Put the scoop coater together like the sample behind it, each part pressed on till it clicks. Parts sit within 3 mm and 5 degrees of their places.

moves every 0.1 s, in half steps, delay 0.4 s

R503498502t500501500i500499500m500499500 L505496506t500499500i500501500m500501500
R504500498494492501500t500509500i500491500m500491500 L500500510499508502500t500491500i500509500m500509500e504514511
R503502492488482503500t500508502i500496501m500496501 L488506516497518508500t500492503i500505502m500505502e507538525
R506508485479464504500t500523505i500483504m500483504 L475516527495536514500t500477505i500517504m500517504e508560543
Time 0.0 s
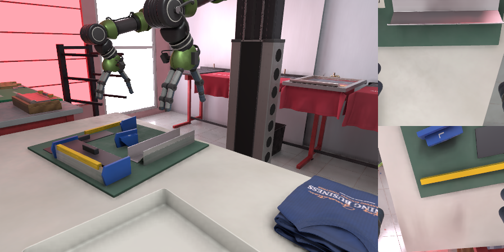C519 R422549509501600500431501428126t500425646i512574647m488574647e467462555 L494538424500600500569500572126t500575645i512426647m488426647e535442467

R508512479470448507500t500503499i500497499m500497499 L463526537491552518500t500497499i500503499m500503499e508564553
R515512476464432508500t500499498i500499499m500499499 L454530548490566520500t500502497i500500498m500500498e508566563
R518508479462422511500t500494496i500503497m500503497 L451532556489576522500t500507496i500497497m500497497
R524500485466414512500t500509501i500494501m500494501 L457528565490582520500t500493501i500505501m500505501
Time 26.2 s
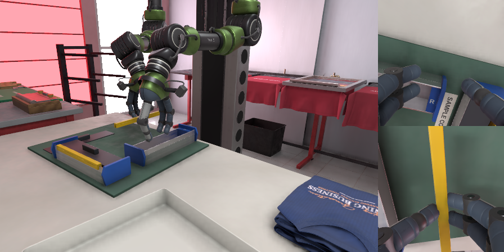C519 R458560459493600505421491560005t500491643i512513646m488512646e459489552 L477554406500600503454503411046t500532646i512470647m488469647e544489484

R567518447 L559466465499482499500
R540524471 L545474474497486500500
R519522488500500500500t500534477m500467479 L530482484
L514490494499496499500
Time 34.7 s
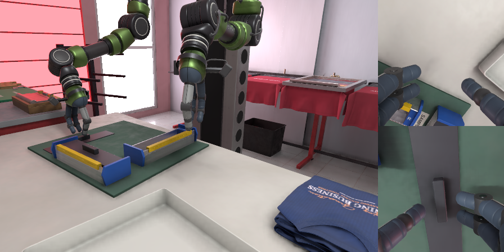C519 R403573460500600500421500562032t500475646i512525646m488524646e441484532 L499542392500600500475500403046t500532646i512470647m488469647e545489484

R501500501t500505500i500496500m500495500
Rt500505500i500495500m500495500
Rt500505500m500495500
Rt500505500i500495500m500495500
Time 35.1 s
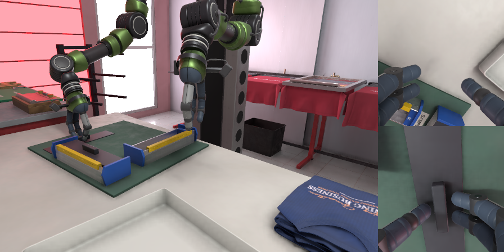C519 R403577460500600500421500562021t500481646i512519646m488518646e439483530 L499542392500600500475500403046t500532646i512470647m488469647e545489484

Rt500500499i500495500m500501500
R500500503t500508497i500495498m500494498
Rt500524487i500483492m500481491
R500488503t500537475i500472485m500470484
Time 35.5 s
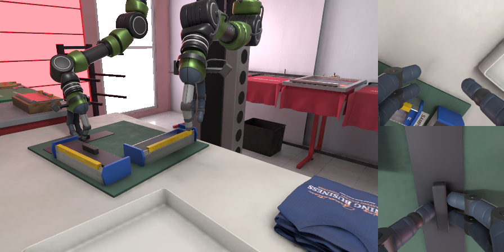C519 R403577460500600500421500562012t500486646i512515647m488514647e439483530 L499542392500600500475500403046t500532646i512470647m488469647e545489484

R501466501t500540470i500468481m500467480
R506438500t500538472
R515412498t500537474m500466480
R542410492t500536474
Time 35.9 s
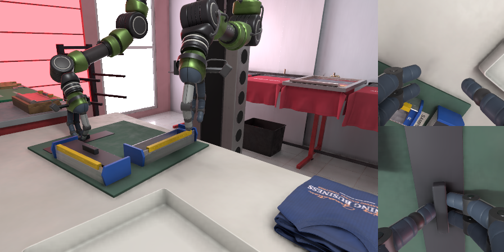C519 R403578460500600500421500562009t500487645i512513646m488513646e439483530 L499542392500600500475500403046t500532646i512470647m488469647e545489484

R579430485500500503500
R615458478
R635480471499500504500
R643492468
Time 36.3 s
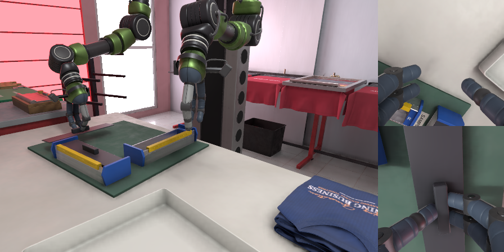C519 R404567459500600500421500561007t500489644i512513646m488513646e442485534 L499542392500600500475500403046t500532646i512470647m488469647e545489484

R644496469497500503500
R646498470497500503500
R646498470497498503500
R647500469497498503500
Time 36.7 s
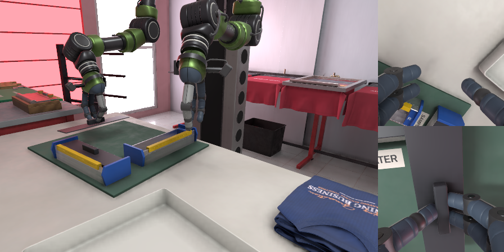C519 R422560455498600500421498561007t500489643i512513646m488513646e450487539 L499542392500600500475500403046t500532646i512470647m488469647e545489484

R646500468497498503500
R639500469497500503500
R626500471497500503500
R602504480
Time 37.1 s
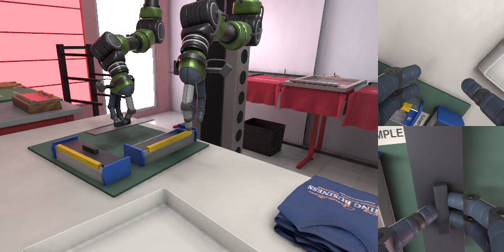C519 R443560450496600500421497561007t500489643i512513646m488513646e456488543 L499542392500600500475500403046t500532646i512470647m488469647e545489484

R572508487
R542508495
R520504496t500536475i500467480m500466479
hold
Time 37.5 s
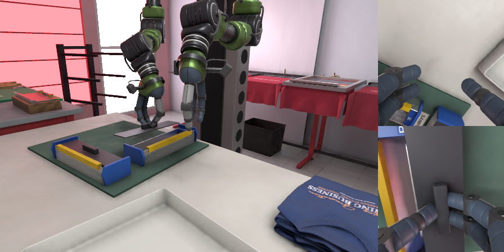C519 R468561443493600499421495561007t500489643i512513646m488513646e459488540 L499542392500600500475500403046t500532646i512470647m488469647e545489484

hold
hold
hold
hold
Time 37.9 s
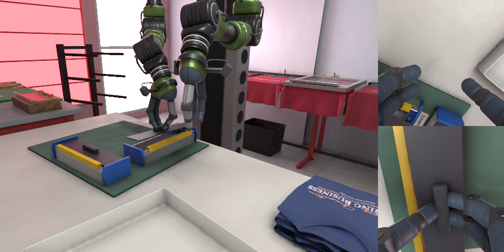C519 R476562441493600499421495561007t500489644i512513646m488513646e461488538 L499542392500600500475500403046t500532646i512470647m488469647e545489484

R499498504
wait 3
R499500501503502506500
R500500500505502510500t500535476m500465479
R500506500505502510500
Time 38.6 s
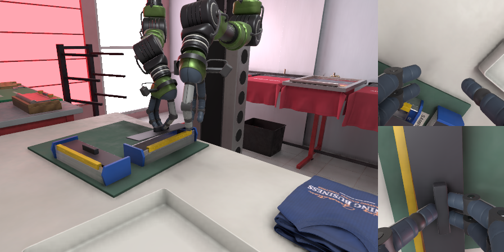C519 R476562441493600498421495561007t500489644i512513646m488513646e461488538 L499542392500600500475500403046t500532646i512470647m488469647e545489484

R501510501
R502512504
R503512506
R505510507
R503508508
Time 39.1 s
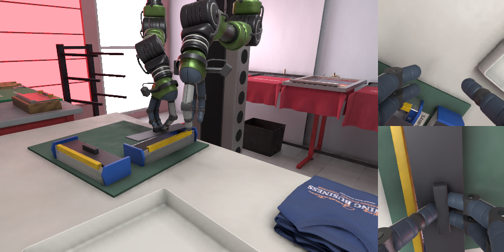C519 R475562441489599501422491561007t500489644i512513646m488513646e461487537 L499542392500600500475500403046t500532646i512470647m488469647e545489484

R503508506501500499500
R500510503504500496500
R499512501507500495500
R499516501508500494500
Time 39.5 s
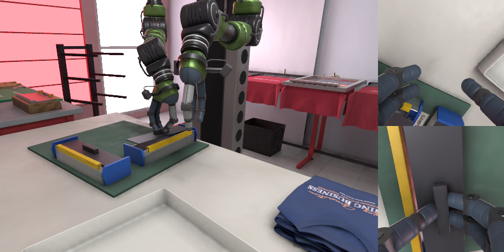C519 R476565442488599501422490562007t500489644i512513646m488513646e461487536 L499542392500600500475500403046t500532646i512470647m488469647e545489484

R500520500
R499524501
R499526501t500535477i500466479
R497532503t500537473i500468482m500467481
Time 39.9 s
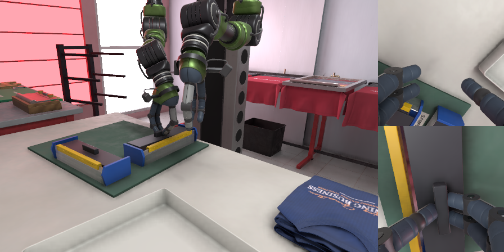C519 R476566442490599503422490561007t500489644i512513646m488513646e461487535 L499542392500600500475500403046t500532646i512470647m488469647e545489484

R497534503
R497530503
R497520503
R497510506
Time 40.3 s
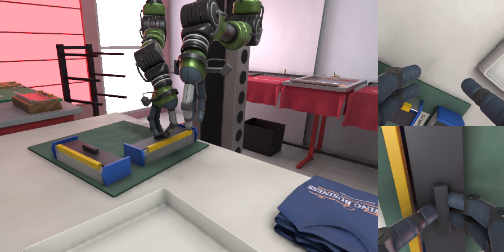C519 R476568442492600505421490561007t500490643i512513646m488513646e461486532 L499542392500600500475500403046t500532646i512470647m488469647e545489484

R497502506
R497498506
R499498504
R499498504
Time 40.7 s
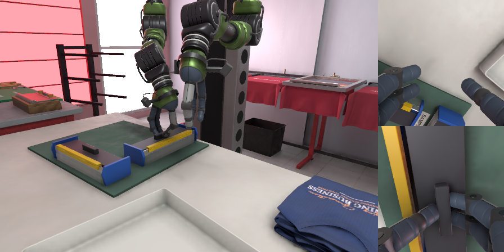C519 R476569442491599505422490561006t500491642i512515646m488514646e461486531 L499542392500600500475500403046t500532646i512470647m488469647e545489484

hold
hold
hold
R497496503t500528482i500474487m500473487
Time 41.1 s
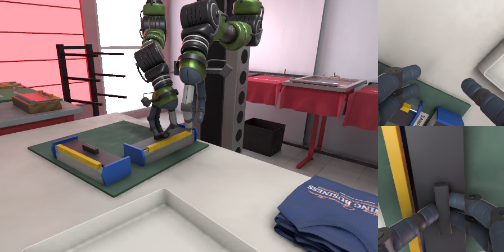C519 R476568442491599506421490561007t500490643i512514646m488514646e461486532 L499542391500600500475500403046t500532646i512470647m488469647e545489484

Rt500510495i500491497m500490497
R499492501t500499500i500501500m500501500
R500488503t500498500i500502500m500502500
R499476507t500498500i500503500m500503500
R497458519t500497500i500504500m500504500
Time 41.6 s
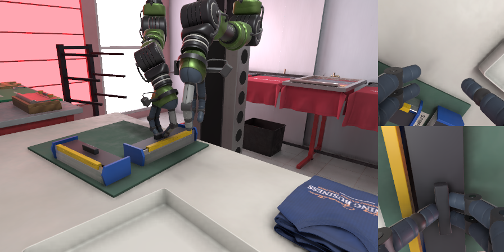C519 R476568442491599506421490561007t500490643i512514646m488514646e461486532 L499542392500600500475500403046t500532646i512470647m488469647e545489484

R494440543t500492501i500506500m500506500
R489422566t500491501
R487412583t500493501m500504500
R483408590t500496501
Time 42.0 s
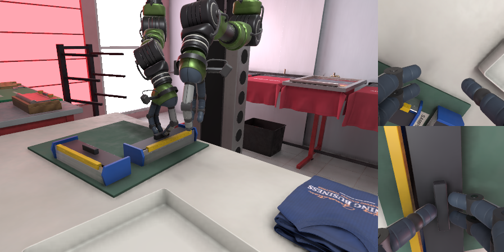C519 R476566442492599505421490561013t500487643i512517646m488517646e461487533 L499542392500600500475500403046t500532646i512470647m488469647e545489484

R483408593t500498501
R483412590
R488426576
R492444560t500499500
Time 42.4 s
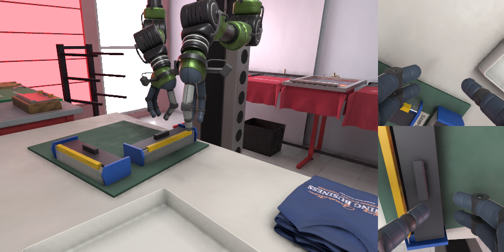C519 R474553452492600505421490561027t500478644i512522646m488522646e460489545 L499542392500600500475500403046t500532646i512470647m488469647e545489484

R496466537
hold
hold
hold
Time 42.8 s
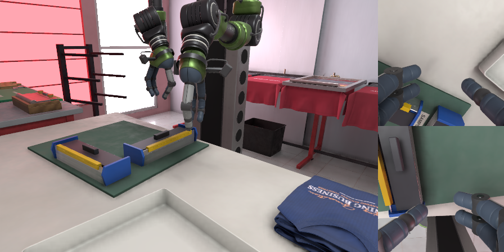C519 R472539466492600505421491561029t500476645i512522646m488523646e460489559 L499542392500600500475500403046t500532646i512470647m488469647e545489484

hold
hold
hold
hold
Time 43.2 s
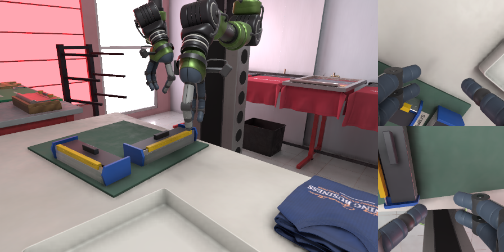C519 R472536469492600505421490561030t500476645i512522646m488523646e459489563 L499542392500600500475500403046t500532646i512470647m488469647e545489484

hold
hold
hold
hold
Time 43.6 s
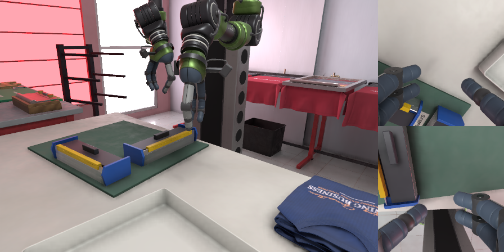C519 R472536469492599505421490561030t500476645i512522646m488523646e459489563 L499542392500600500475500403046t500532646i512470647m488469647e545489484

hold
hold
hold
hold
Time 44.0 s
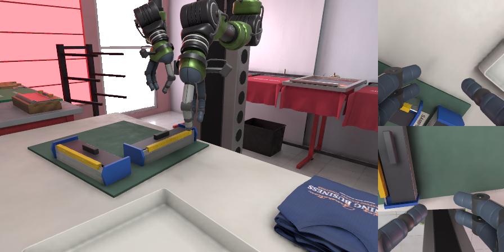C519 R472536469492599505421490561030t500476645i512522646m488523646e459489563 L499542392500600500475500403046t500532646i512470647m488469647e545489484

done
